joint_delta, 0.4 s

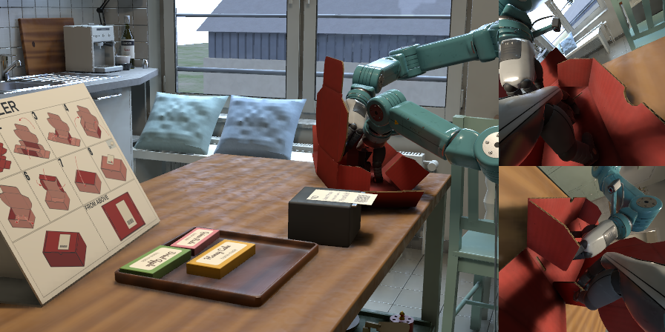R joints 77 47 -83 107 66 -39 -35, 539 -117 905, 52 -2 -85, 5 100 1, 0, tips 12 39 123, 21 49 125, 1 51 123. L joints 51 9 -50 88 55 -75 -27, 472 -45 849, 1 -1 -100, -18 98 -1, 26, tips 16 -18 106, 16 -75 107, 6 -43 74. Torso joints 285. Base. Camera 873 1628 1253, -6 -98 -21, -100 7 0

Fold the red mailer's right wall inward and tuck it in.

R497498494497507496498500t510538478i497474484m503489494 L510509509521504476521519t499514512i498482514m500500500 T499 B500500500
